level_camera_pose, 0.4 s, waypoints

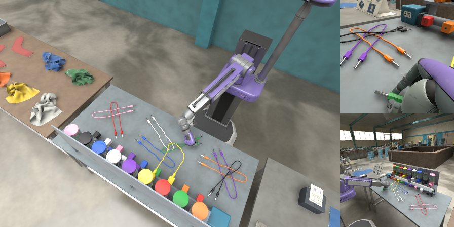R 275 1293 610, 56 82 8, 4 7 -100, 0, tips 15 35 121, 16 60 122, 7 32 74, -8 28 68, -17 30 59. Base. Camera 1309, 5 83 56, 100 -6 0
R569823403556582508504507400000t500500500i500500500m500500500r500500500l500500500 B500500500

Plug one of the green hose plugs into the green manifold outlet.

R567814401557582499490506401000t501514495i502485496m500500497r500500496l501501498
